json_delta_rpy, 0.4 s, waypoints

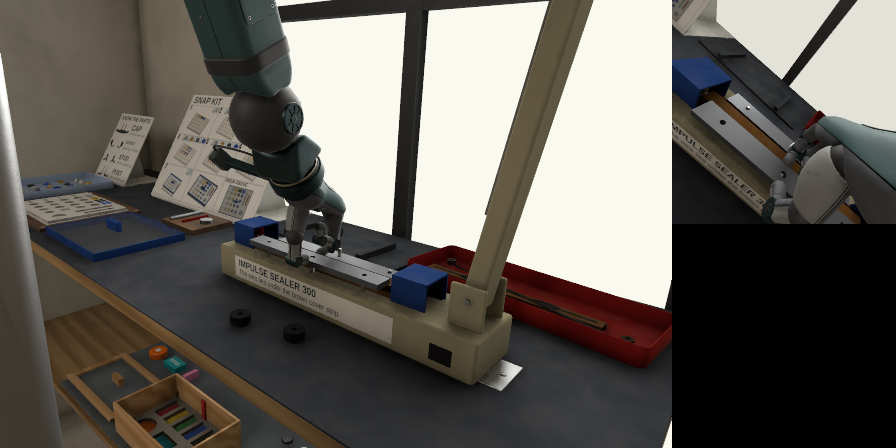R 159 -528 68, 8 0 -100, 5 -100 0, 12, tips 17 28 107, 18 65 108, 6 45 63. Base. Camera -275 -83 310, 64 -72 -28, -74 -67 3

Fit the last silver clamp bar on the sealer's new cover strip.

{"arm": {"position": {"x": -0.1, "y": 0.9, "z": -3.5}, "rotation": {"roll": 0.0, "pitch": 0.1, "yaw": -0.1}, "grip": 0.00, "thumb": {"thumb_x": -0.3, "thumb_y": 4.6, "thumb_z": -2.8}, "index": {"index_x": 0.9, "index_y": -6.3, "index_z": -2.0}, "middle": {"middle_x": 0.0, "middle_y": 0.0, "middle_z": -0.1}}}
